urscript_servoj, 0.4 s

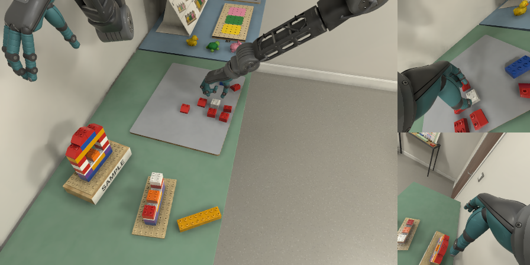R joints 5 -7 -31 142 -24 -115 14, 379 -85 475, 0 0 -100, 100 0 0, 96, tips 15 -12 123, 21 106 124, 4 106 125, -13 107 122. L joints -51 34 -48 105 -5 -16 -28, -90 62 70, 1 1 -100, -16 99 0, 40, tips 15 -19 124, 24 -74 125, 6 -74 125, -10 -40 66. Torso joints 625. Base. Camera 653 391 800, -56 -31 -77, -47 88 0
servoj([0.0869, -0.1217, -0.5469, 2.4785, -0.4117, -2.0017, 0.2468]) # right
rq_move(0) # right
set_thumb([0.015, -0.012, 0.123]) # right
set_index([0.021, 0.106, 0.124]) # right
set_middle([0.004, 0.106, 0.125]) # right
set_ring([-0.013, 0.107, 0.122]) # right
servoj([-0.8985, 0.5998, -0.8296, 1.8341, -0.0940, -0.2753, -0.4967]) # left
rq_move(150) # left
set_thumb([0.015, -0.019, 0.124]) # left
set_index([0.024, -0.074, 0.125]) # left
set_middle([0.006, -0.074, 0.125]) # left
set_ring([-0.010, -0.040, 0.066]) # left
set_torso([0.625])
set_base([0.000, 0.000, 0.0000])

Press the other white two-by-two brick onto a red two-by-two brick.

servoj([-0.8809, 0.5929, -0.8377, 1.8073, -0.0859, -0.2644, -0.4963]) # left
